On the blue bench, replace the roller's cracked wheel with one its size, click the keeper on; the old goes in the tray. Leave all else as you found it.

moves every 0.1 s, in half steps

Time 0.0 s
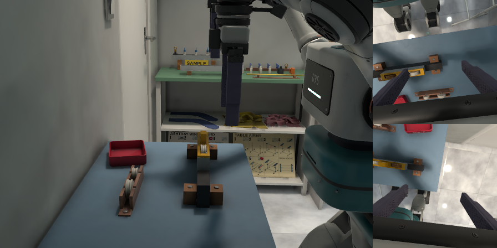C517 R516533521500600500504500600128e572486567 L518552432500600500497500400128e542497361

hold
B503500495
B510500485
B515500478
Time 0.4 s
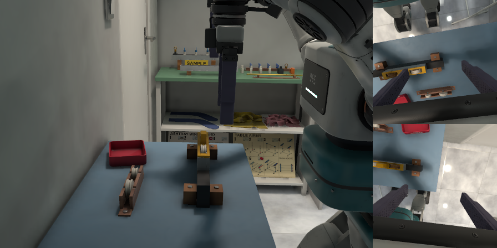C517 R516533524500600500507500600128e573486568 L515552434500600500494500400128e538497363

B513500482
hold
hold
hold
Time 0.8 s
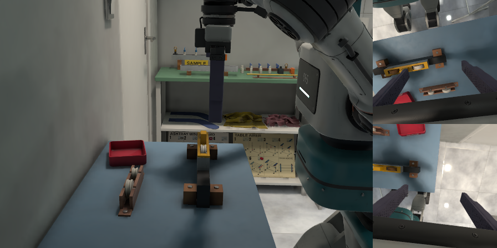C517 R515533526500600500509500600128e573486569 L512552437500600500492500400128e532497365

hold
hold
hold
R500502494499496501500 L500502500500496500500
R498506489499490501492e490510507 L499502499500490500491
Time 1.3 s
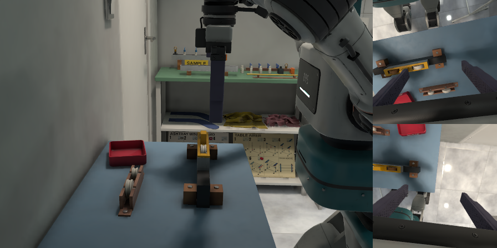C517 R515533526500600500508501600128e573486569 L512553437500600500493500400128e532497365

R495512477497482503500e480518511 L500504497500480500500
R493518466494476505486e475522512 L499508496500472500483
R495520459493470507500 L497510497500466500500
R495520456494466508493 L497510497500462500493
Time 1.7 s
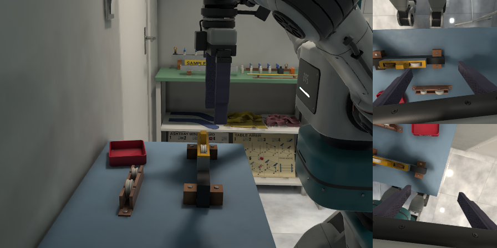C517 R514537519496600496490504599114e569490571 L512554436500600500513500401111e533497365

R493522454494466508500 L499510496500462500500
R492522453493466507493 L499508496500464500492
R492522453493464507500 L497508494500464500500e510492496
R493522454493464507493 L497510494500462500492e512492495
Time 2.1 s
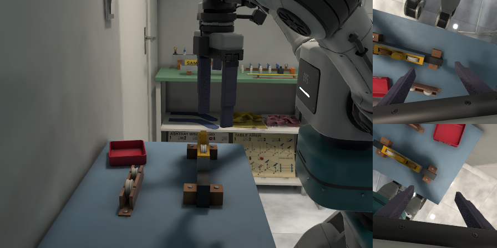C517 R512541509493599490464507593100e565492571 L511556435500600500540500408096e535496364

R493522454493466507500 L499510496500462500500e510494496
R493522454493466507493 L499510496500464500492e507494496
R495522453493466507500 L499510496500464500500e507494496
R495522453493466507493 L499510496500462500492
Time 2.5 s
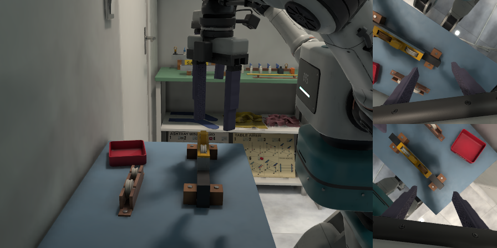C517 R510546499491598483440509580086e560494570 L511558434500600500564500424080e536494363

R495522453494466508500 L499510496500462500500
R493522454494466508493 L497508494500464500492
R495522453493466507500e479510492 L497510494500464500500
R495522453491466508493e479510492 L499510496500462500493
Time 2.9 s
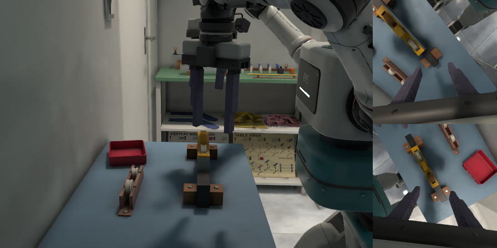C517 R509551488491597476421508561072e554497568 L510561433500600500584500445064e538494363

R496520455491466508500e475514491 L499510496500462500500
R496520455493466507493e472514488 L497508497500464500492
R493522454493466507500e472514485 L497510494500464500500
R495522453493466507493 L499510496500464500491
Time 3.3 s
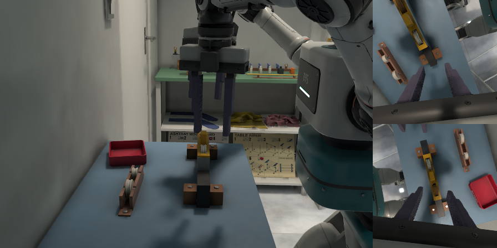C517 R508556478493595469407506537058e548499565 L510563432500600500596500471049e539492363

R496522455494466508500 L499508496500466500500
R496526455494466508494 L497508497500468500500e510490502
R497534459493468507500 L499506499500476500500
R497540465494472505500 L500504500500486500500
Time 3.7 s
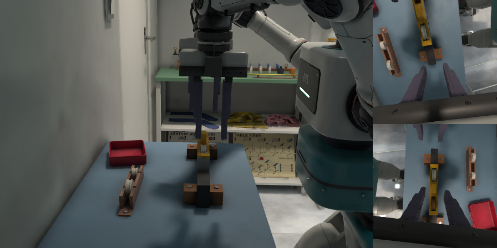C517 R507562468497593463401502512045e541504561 L510564431500600500600500494040e540491363

R498536477496482504500
R498528489497492503500 L500500497
R500516497
hold
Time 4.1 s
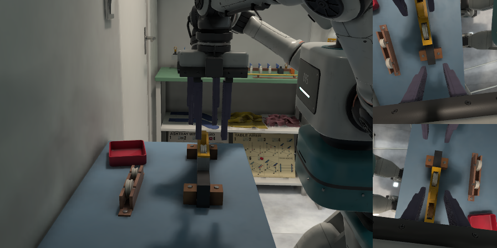C517 R507568465498592461400500503045e538508560 L510565431500600500600500496040e541491363

hold
hold
R500508500
R500520500500500500491
R503532500e497504500
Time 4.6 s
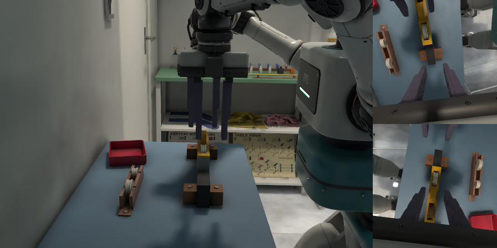C517 R507570465498592461400500504045e538509560 L510565431500600500600500496040e541491363

R503538500500500500485
R500532500
R499524501
R500512500
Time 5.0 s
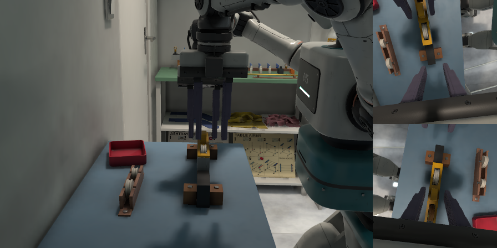C517 R507577465498592461400500504037e537510561 L510565431500600500600500496040e541491363

hold
hold
R500500500500500500470
hold
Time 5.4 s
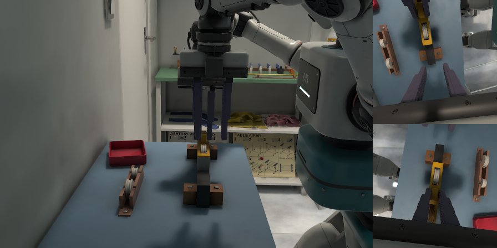C517 R507578465499592461400500504014e537511561 L510565431500600500600500496040e541491363

hold
hold
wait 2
R497492500
R497482500
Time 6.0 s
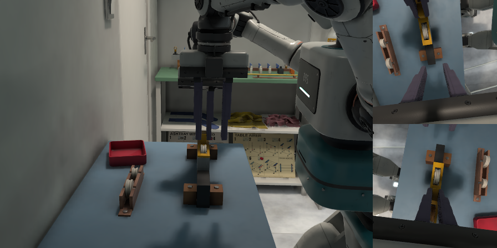C517 R507578465499592461400500504014e537511561 L509565431500600500600500496040e541491363

R497470500
R496456501
R493450510
R487458518e513486505 L500502503
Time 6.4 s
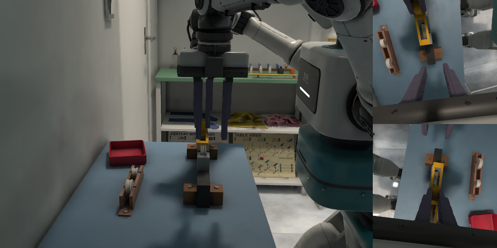C517 R506569466498592461400500504014e538509561 L510565431500600500600500496040e541490363

R467476544e515500519 L499502514
R452496569e513520532 L499500531
R446510580e511528536 L496502558
R446516580e511528533 L494504582
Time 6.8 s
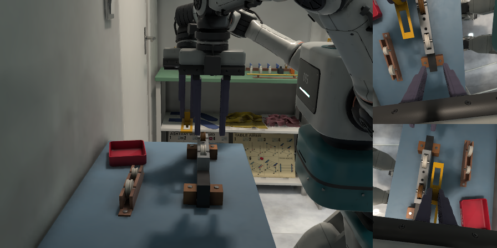C517 R496568481499592460400500504014e541512567 L509565440500600500600500496040e538489369

R457532578e514530533 L495506597
R470552574e517534536 L494506606
R486568567e518540538 L496506607
R496576558e523536536 L494506606
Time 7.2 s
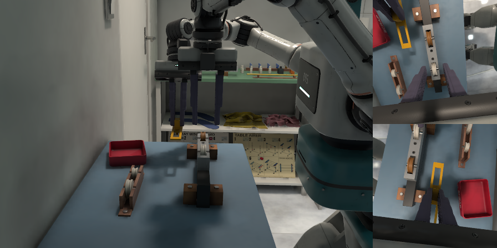C517 R491581497499592461400500504014e545519575 L508566463501600499600499496040e532487390

R502574550e520534531 L493516596
R501562543 L497526582
R502544531 L498530551
R501528518 L499528520
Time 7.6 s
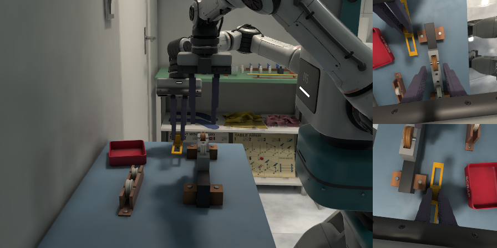C517 R491593505498592461400500504014e549526581 L508572478501600499600499496040e528490407

R500512508 L499516501
L500506500
hold
hold
L499506499
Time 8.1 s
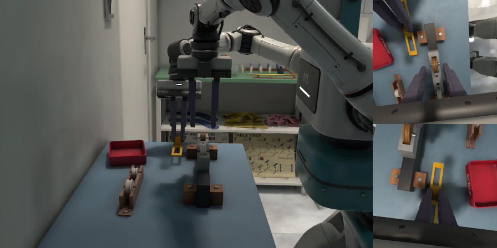C517 R491594506498592461400500504014e549527581 L508573478500600500600500496040e527490407

L500516500500498500493
L501526499
L501530499501500501488
L500526500
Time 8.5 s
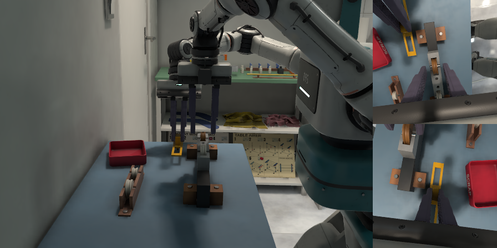C517 R491594506498592461400500504014e549527581 L508578478500600500600500497039e526492407

L500518500500500500500
L500510500
hold
hold
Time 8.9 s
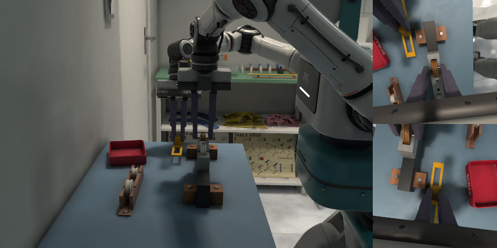C517 R491594506498592461400500504014e549527581 L508581478500600500600500497028e526493408

L500498500500500500472
hold
hold
L500500500
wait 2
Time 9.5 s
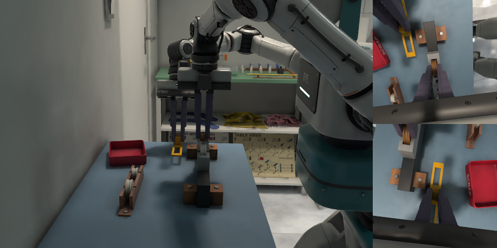C517 R491594506498592461400500504014e549527581 L508580478500600500600500497012e526493408

hold
hold
L500488500
L500472500
L499450501
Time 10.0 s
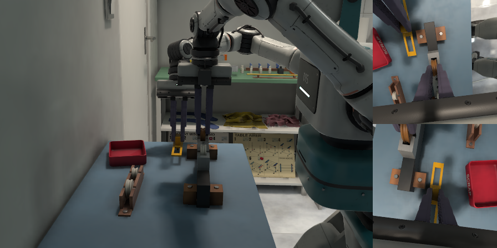C517 R491594506498592461400500504014e549527581 L508576478500600500600500497012e526492407

L489436502e517484501
L457446510e505498514
L424468518e486522535
L403490524500500500500e476538547
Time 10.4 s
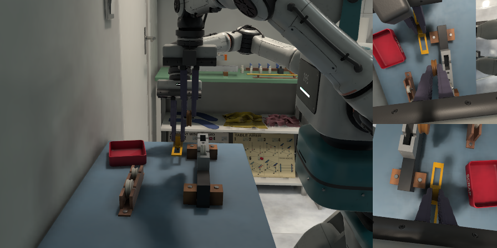C517 R491594506498592461400500504014e549527581 L496566481501600500600499497012e526492411

L399502526503500503500e474546551
L397514527508500506500e474550540
L398526529515500508500e473554527
L404540529524500511500e473548503
